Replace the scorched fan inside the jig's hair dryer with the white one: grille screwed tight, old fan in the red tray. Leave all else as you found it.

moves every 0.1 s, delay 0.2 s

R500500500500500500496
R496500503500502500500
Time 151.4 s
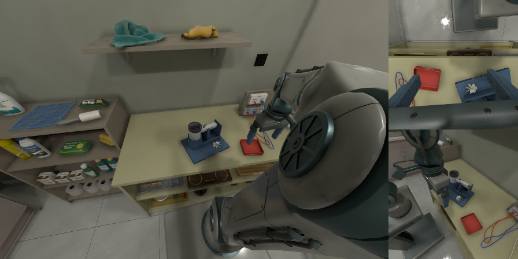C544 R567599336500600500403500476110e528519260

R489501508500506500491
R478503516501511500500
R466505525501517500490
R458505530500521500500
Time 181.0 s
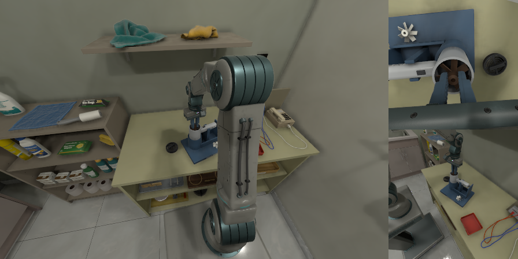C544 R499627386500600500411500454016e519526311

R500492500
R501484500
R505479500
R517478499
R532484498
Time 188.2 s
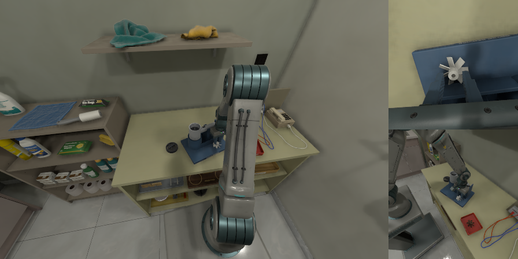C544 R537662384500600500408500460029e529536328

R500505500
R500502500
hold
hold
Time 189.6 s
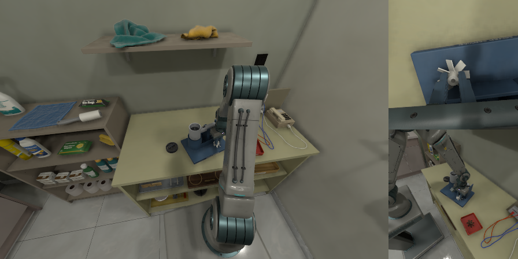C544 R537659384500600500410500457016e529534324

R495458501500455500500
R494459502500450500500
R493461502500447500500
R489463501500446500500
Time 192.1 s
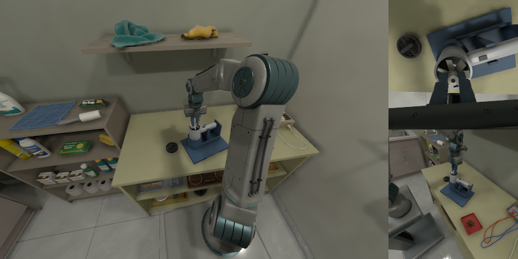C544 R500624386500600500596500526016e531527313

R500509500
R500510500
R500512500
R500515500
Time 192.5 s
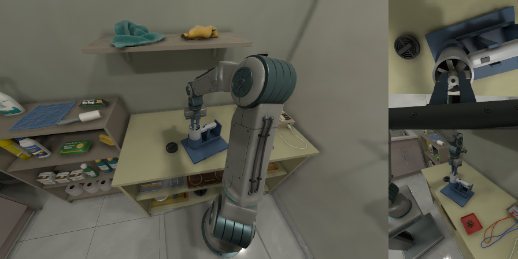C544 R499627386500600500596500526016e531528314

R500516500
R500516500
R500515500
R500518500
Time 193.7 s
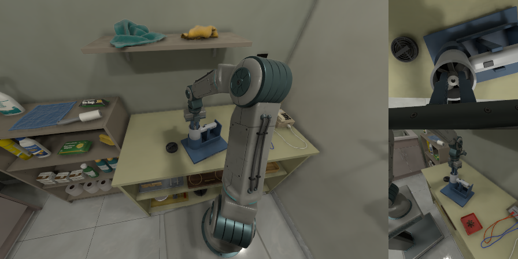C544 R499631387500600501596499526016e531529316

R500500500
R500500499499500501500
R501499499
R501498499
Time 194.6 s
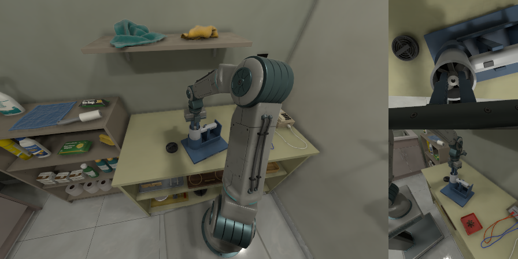C544 R499631386499600500596501526016e531529316

hold
hold
hold
hold
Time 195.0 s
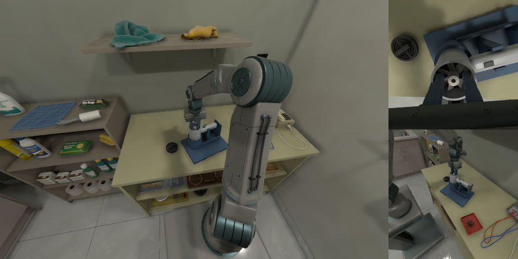C544 R499631386500600500596500526029e531529316

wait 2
R500497500500503500500
R500491500500509500500
R497484499500522500500
R492480499500535500503
R479482498500545500500
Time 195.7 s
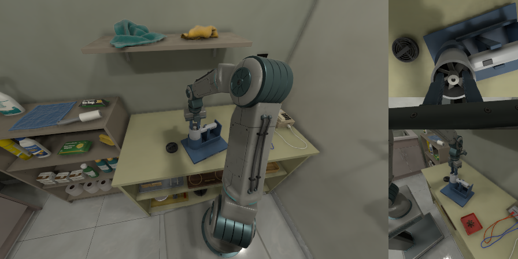C544 R499628386500600500599500517029e530528314

R467488497500549500503
R458500496500545500500
R454511496500538501500
R458527496499525501500
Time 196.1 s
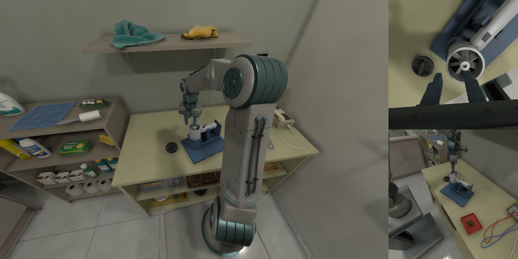C544 R489622385500600500588500453035e522527313

R464539497499513500500
R469547497
R471550497
R476549497
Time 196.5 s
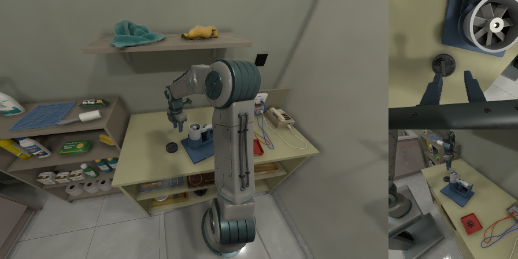C544 R472635384500600499569499428035e514533323

R481544498501500501500
R488532499
R495520499
R499509499
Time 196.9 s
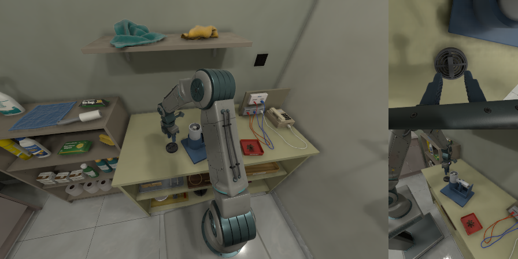C544 R462655383500600500569500428035e507541332

R500502500
hold
hold
R500507500
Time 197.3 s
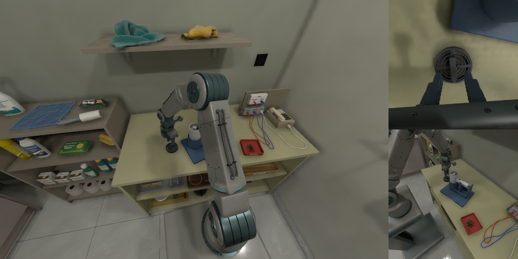C544 R461658383500600500569500428035e506542333

R500514500500501500500
R500519500
R500519501
R501515500
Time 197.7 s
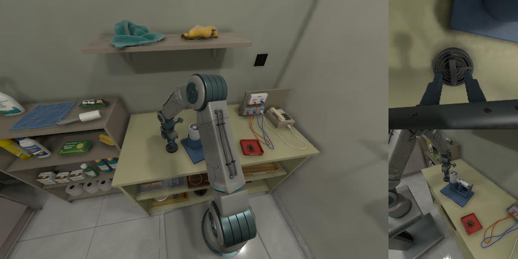C544 R461663383500600500568500427035e505545335

R500510500
hold
hold
R500500500
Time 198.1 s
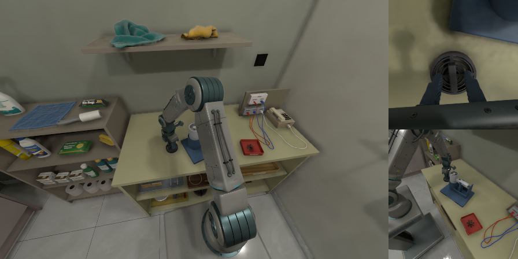C544 R461668383500600500568500427035e503547337

hold
R500500500500500500465
hold
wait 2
R500499500
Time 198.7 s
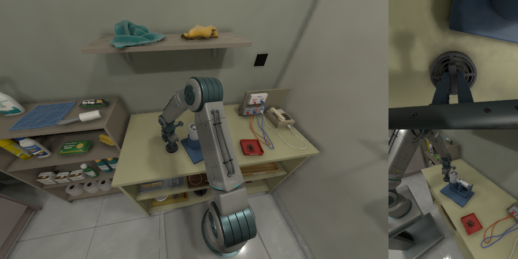C544 R461668383500600500568500427010e503547337

R500494500
R501485500
R504471500
R507458501500499500500
R513449501500494500500
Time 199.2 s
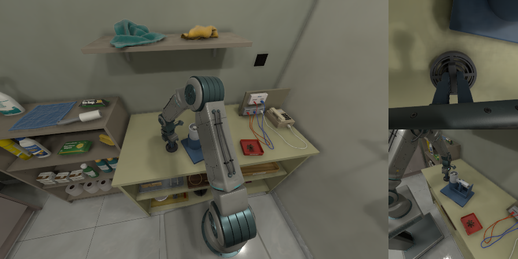C544 R462664383500600500568500427010e506543334

R517445502499489500500
R520444502500481500500
R521444502500474499500
R523446501500470499500
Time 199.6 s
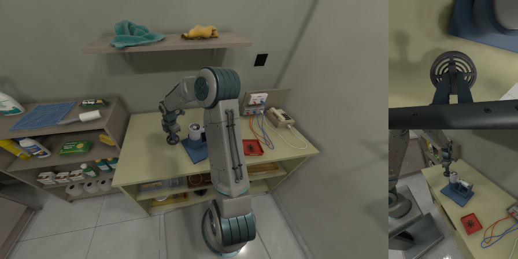C544 R467642384499600500576501436010e515534324

R525450502500469500500
R534463503500469500500
R542476504500470499500
R546491505500470499500
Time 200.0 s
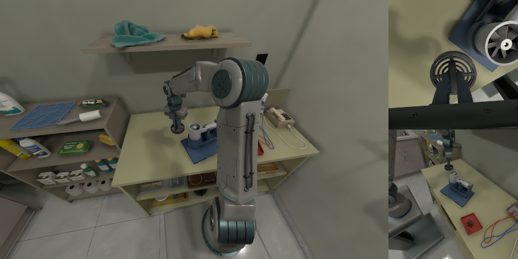C544 R478619384499600500597501475010e523528314

R545503505500471500500
R533511504500477500500
R518513502500485500500
R507510500500492499500
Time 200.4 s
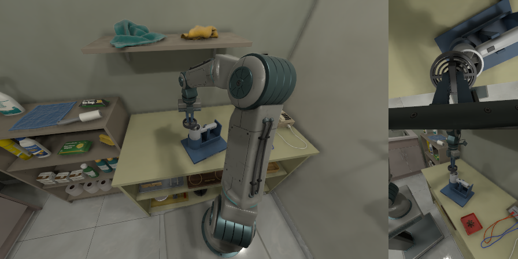C544 R497617386499600500599501517010e531526311

R502506500
R500502500
hold
hold
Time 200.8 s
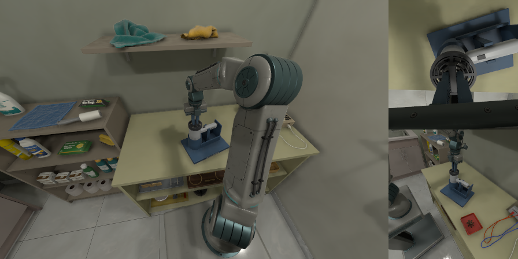C544 R500620386500600500596500527010e532527312

R500501500
R500503500
hold
R500502500
R500503500
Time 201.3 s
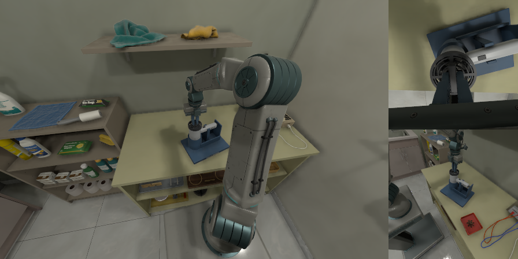C544 R500621386500600500596500527010e532527312

R500505500
R500505500
R500505499
hold
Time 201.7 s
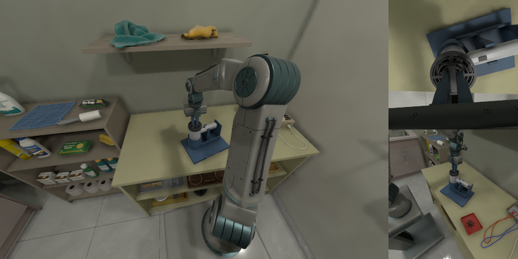C544 R500623386500600500596500527010e532527313

hold
hold
R500502500500512500500
R500502500500525500500
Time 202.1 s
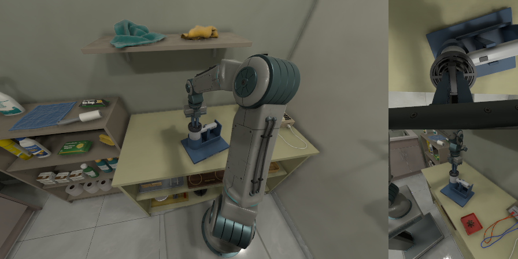C544 R499623386500600500596500527010e532527313

R499502500500540500500
R500502500500552500500
R500502499500557500500
R500502499500558500500
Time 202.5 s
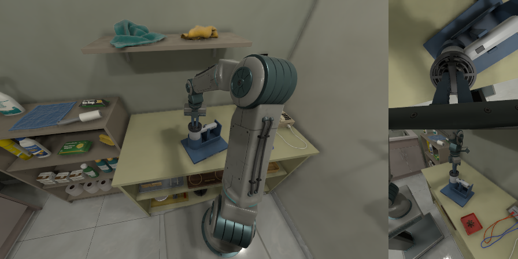C544 R499623386500600500596500473010e529527312

R500502499499558500500
R500502500499558500500
R500502499499558500500
R499502499499558500500
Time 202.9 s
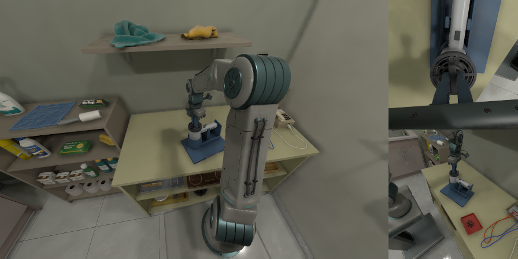C544 R500623386500600500543500410010e525526311

R499502499499558500500
R500502499499558501500
R500502499499558501500
R499502499499558501500
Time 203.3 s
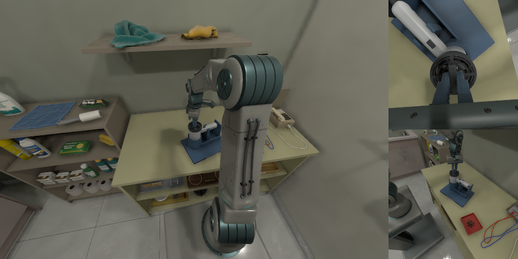C544 R500624386500600500461500408010e521526310

R499502499499558501500
R499502499499558501500
R499502499499558501500
R499502499499558501500
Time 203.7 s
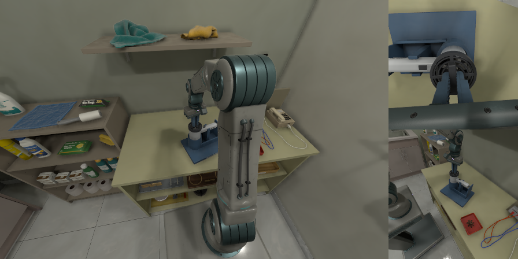C544 R500624386501600500405501469010e518526309

R499502499499558501500
R499502499500558501500
R499502499500558501500
R499502499500558501500
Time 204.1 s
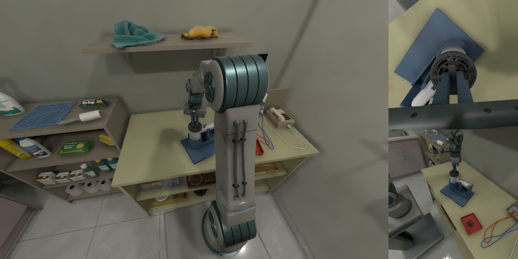C544 R500624386501600500414501551010e514526309

R499502499500558502500
R499502499500558501500
R499502500500558501500
R499503500500558501500
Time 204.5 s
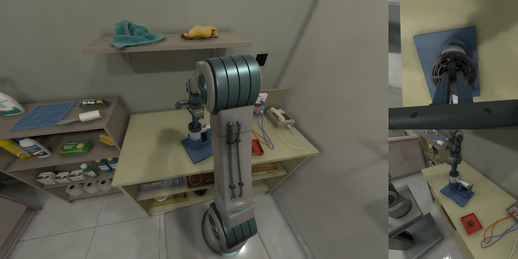C544 R500624386501600500481500598010e511526308

R499503500500558501500
R499503499500558501500
R499503500500558501500
R499503500500556501500
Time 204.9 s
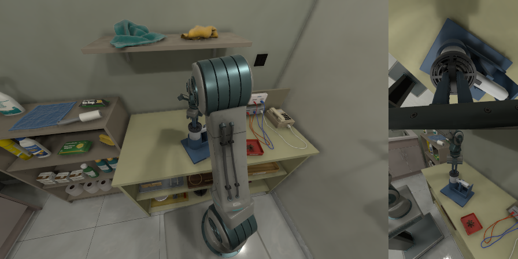C544 R500624386500600500561500579010e508526307

R499503500500546500500
R499502499500533500500
R500502499500518501500
R500502500500507501500
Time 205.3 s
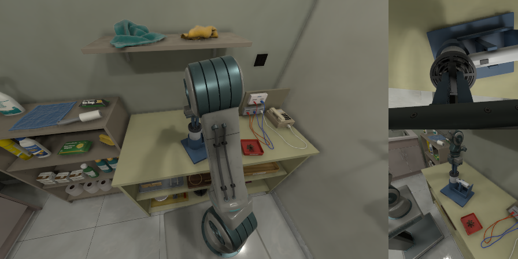C544 R499624386500600500597500524010e505527307

hold
hold
R499502499500500500519
hold
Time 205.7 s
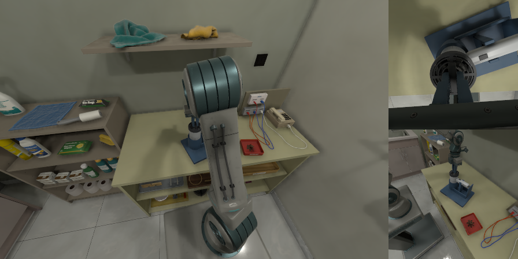C544 R500624386500600500598500518010e505527307

hold
R500500500
R500500500500498500536
R500500500500489500500
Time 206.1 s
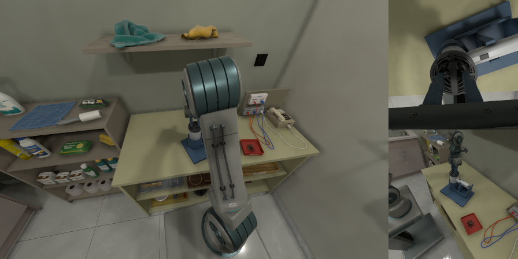C544 R499624386500600500598500518029e504527307

R500500500500476500500
R501500500501461500500
R500499500501450500500
R500499500500445500500
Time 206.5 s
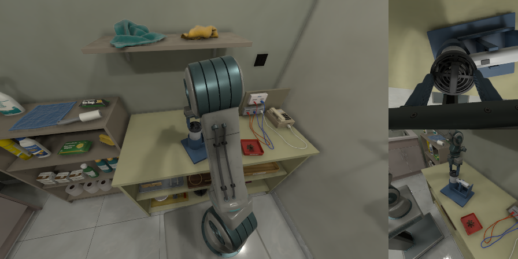C544 R499625386500600500586500550065e506526307

R500500501500444500500
R500500500500443500500
R500500500500443500500
R500500500500444500500
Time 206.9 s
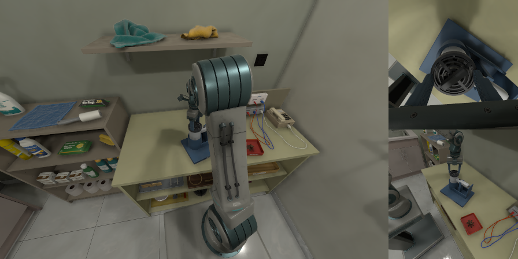C544 R499624386500600500522500598065e510526308

R500500500500444500500
R500500500501443500500
R500500500501443500500
R500500500500444500500
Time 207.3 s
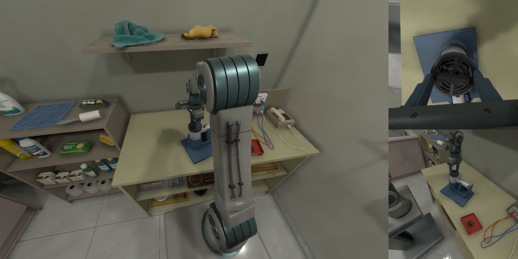C544 R499624386500600500442500581065e513526308

R500499500500444500500
R500499500500444500500
R500500500500444500500
R500500500500443500500
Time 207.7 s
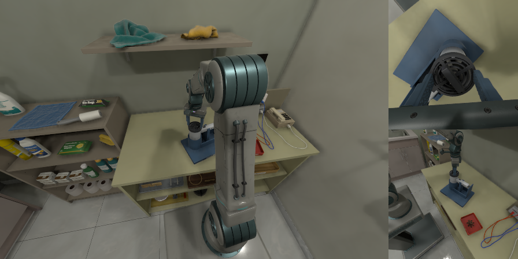C544 R499624386500600500401500511065e516526309

R500500500501443500500
R500500500501444500500
R500500500501444500500
R500500500500443499500
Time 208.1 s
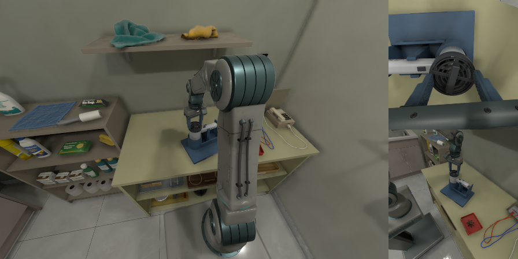C544 R499624386499600500425500434065e519526310

R500500500500443499500
R500500500500444500500
R501500500500444500500
R501500499501444500500
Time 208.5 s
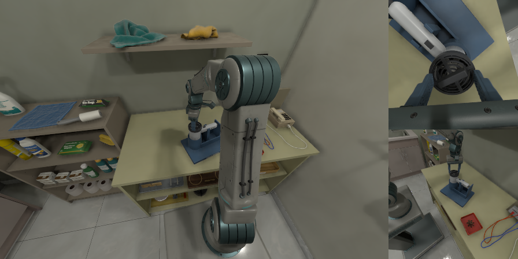C544 R499624386500600500499500400065e522526311

R500500500501444500500
R499500500500443500500
R500500500500443500500
R500500500500444500500
